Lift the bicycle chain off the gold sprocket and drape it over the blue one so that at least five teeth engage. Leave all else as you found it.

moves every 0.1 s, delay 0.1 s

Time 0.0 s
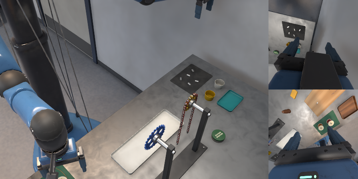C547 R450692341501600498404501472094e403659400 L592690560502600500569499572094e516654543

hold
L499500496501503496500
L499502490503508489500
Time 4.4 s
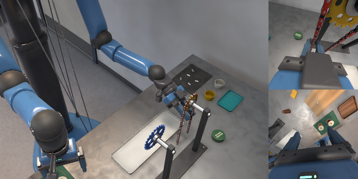C547 R450692341501600498404501472094e403659401 L561728418561550439429500429023e464691506

L502502498
hold
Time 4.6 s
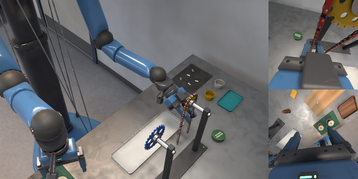C547 R450692341501600498404501472094e403659401 L562729418561550439429500429023e465690505

L500500500
L500500500500500500497
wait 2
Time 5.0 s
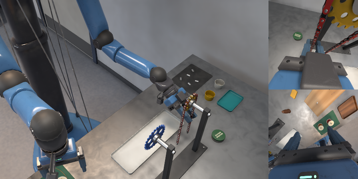C547 R450692341501600498404501472094e403659401 L562729417561550439429500429023e465690504

hold
L500500501500500500497
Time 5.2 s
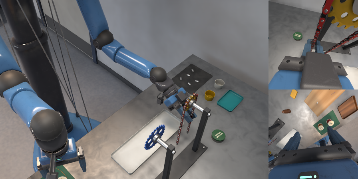C547 R450692341501600498404501472094e403659401 L562729417561550439429500429020e465690504

hold
L500500500500500500497
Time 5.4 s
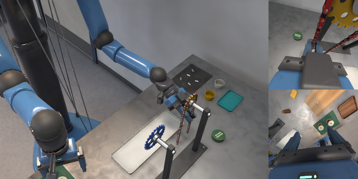C547 R450692341501600498404501472094e403659400 L562729417561550439429500429017e465690504

hold
L500499500500500500497
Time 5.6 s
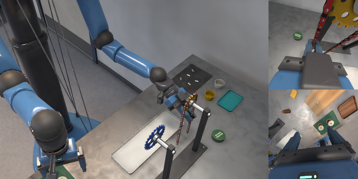C547 R450692341501600498404501472094e403659400 L562729417561550439429500429014e465690504

hold
L499499501500500500497
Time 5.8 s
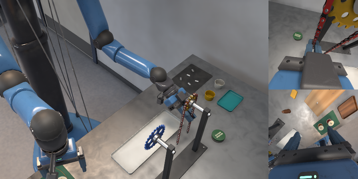C547 R450692341501600498404501472094e403659400 L562729417561550439429500429011e466690504

hold
L500500500
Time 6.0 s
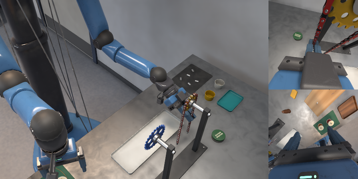C547 R450692341501600498404501472094e403659400 L562729418561550439429500429008e465690504

hold
hold
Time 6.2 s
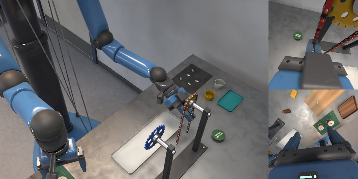C547 R450692341501600498404501472094e403659400 L562729418561550439429500429008e465690504

hold
L503497504
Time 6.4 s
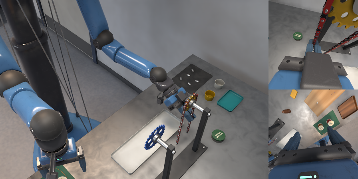C547 R450692341501600498404501472094e403659401 L562729417561550439429500429008e465690504

L507493508
L512484512
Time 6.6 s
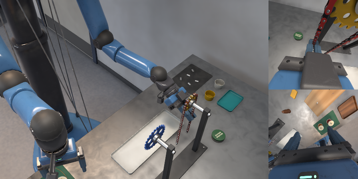C547 R450692341501600498404501472094e403659401 L563729419561551439429500429008e466690505

L515476516
L514464515
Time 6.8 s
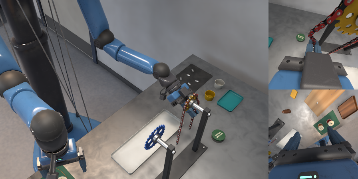C547 R450692341501600498404501472094e403659400 L566724421561550439429500429008e466690505

L511453512
L507448508
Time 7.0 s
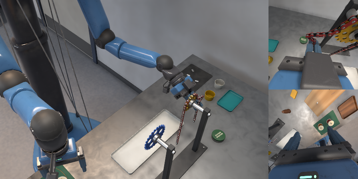C547 R450692341501600498404501472094e403659400 L569715425561550439429500429008e467690506

L504447504
L502446502
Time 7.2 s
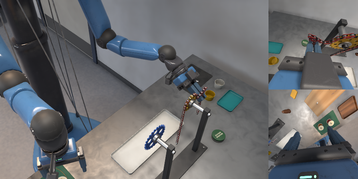C547 R451692341501600498404501472094e403659401 L570704426561551439429500429008e469689506

L500446501
L500445499
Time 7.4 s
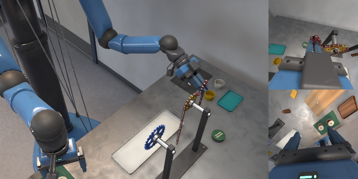C547 R450692341501600498404501472094e403659400 L571692426561550439429500429008e471688505

L498447498
L494448494
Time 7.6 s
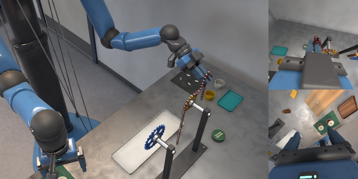C547 R450692341501600498404501472094e403659400 L571680426561550439429500429008e474687503

L489449489
L481455481
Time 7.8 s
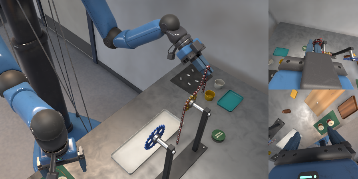C547 R450692341501600498404501472094e403659401 L569669425561550439429500429008e478684500

L475463474
L470475469
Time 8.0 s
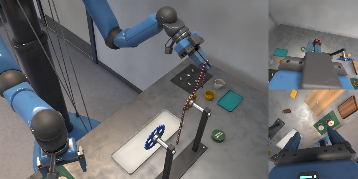C547 R450692341501600498404501472094e403659401 L564660420561550439429500429008e480682495

L468486468
L469493469
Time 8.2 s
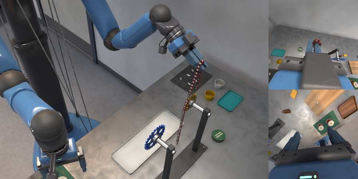C547 R450692341501600498404501472094e403659401 L557655413561550439429500429008e480680490

L470497470
L469498472499500500500
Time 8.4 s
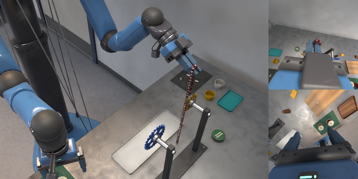C547 R450692340501600498404501472094e403659401 L551654406561551439429500429008e477679486

L466497474
L460496477
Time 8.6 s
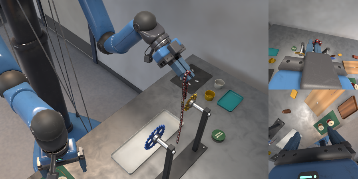C547 R451692341501600498404501472094e403659401 L544654400561550439430500429008e474679483

L457495479
L456494475
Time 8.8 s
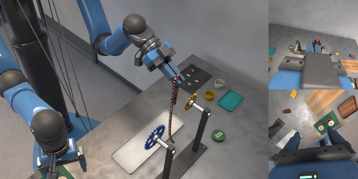C547 R451692341501600498404501472094e403659401 L535653395561550439429500429008e470679480

L457493470
L459493465
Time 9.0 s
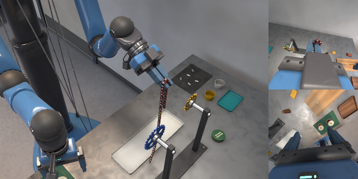C547 R450692341501600498404501472094e403659400 L525652389561550439429500429008e465679477

L461493462
L468493461
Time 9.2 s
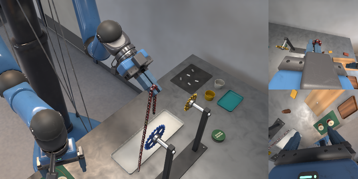C547 R450692341501600498404501472094e403659401 L516651380561550439430500429008e461677472

L478494464
L489495472
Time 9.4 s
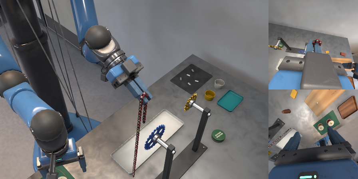C547 R450692341501600498404501472094e403659401 L510649372561550439430500429008e458673467

L498497482
L503498491
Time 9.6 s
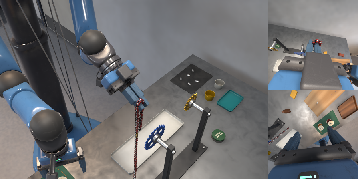C547 R450692340501600498404501472094e403659401 L508649366562550439430500429008e457670463

L504499496
hold
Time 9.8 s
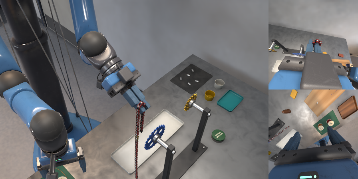C547 R450692340501600498404501472094e403659401 L509648364561550439430500429008e457668461

hold
hold
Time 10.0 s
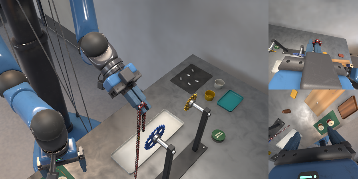C547 R451692341501600498404501472094e403659401 L509649364561550439429500429008e457668461

hold
hold
